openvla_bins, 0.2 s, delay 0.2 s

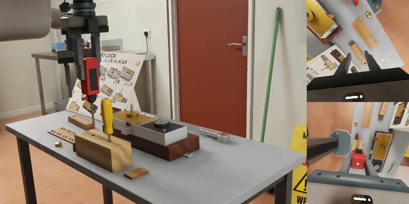R -188 -81 1036, 4 97 24, 74 -19 64, 42. L -279 -34 1337, 5 97 24, -98 10 -19, 54. Base. Camera 417, -5 -97 -24

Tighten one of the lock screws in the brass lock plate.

140 113 161 128 128 128 60 128 128 128 128 128 128 107 128 128 128
